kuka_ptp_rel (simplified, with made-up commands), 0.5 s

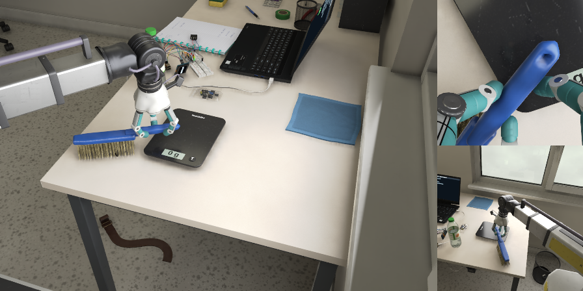R joints -50 93 86 7 -87 109, 432 502 809, -6 12 -99, 51 -85 -13, 36, tips 0 -16 150, 27 17 146, -26 14 145. Torso joints 573. Camera 865 -307 1544, -22 72 -66, 95 30 1

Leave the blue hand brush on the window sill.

PTP_REL {A1 -0.06, A2 -0.4, A3 -0.4, A4 -0.06, A5 0.18, A6 0.05}
GRIP(20.9)
SET_torso({t1 36.7})
